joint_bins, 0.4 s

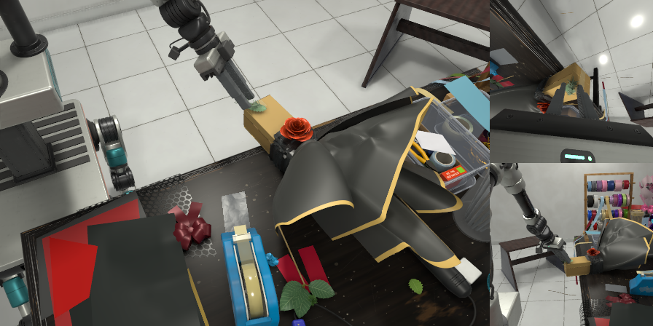R joints -89 43 -12 103 -67 15 93, 227 597 97, 44 39 -81, -76 64 -10, 28. Torso joints 164. Camera 890 286 810, -54 25 -80, 42 91 0

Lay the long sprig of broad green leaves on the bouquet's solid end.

169 122 182 131 88 157 148 56 129
